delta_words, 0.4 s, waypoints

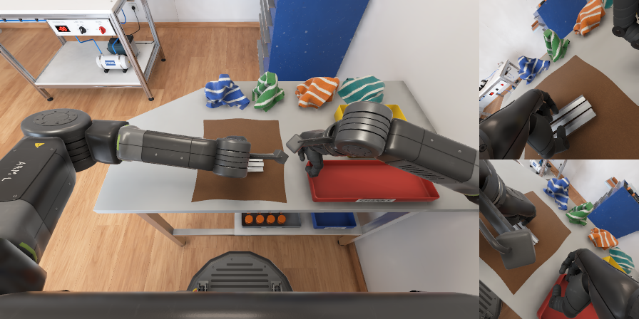R 170 473 275, 4 98 -21, -17 21 96, 12, tips 17 28 107, 18 66 108, 6 44 74, -10 40 66, -21 39 59. L -2 540 325, 0 100 0, 0 0 -100, 13, tips 17 -27 107, 17 -67 108, 6 -43 73, -10 -40 65, -22 -40 57. Base. Head 0 55. Camera 555, 0 85 53, 100 0 0

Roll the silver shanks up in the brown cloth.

R right 0 tipaway 0t500501500i499500500m500500500l500500500 L left 2 up 16 cw 1 open 1t500500500i500500500m500500501r500500500l501501503 B499500500 E500500
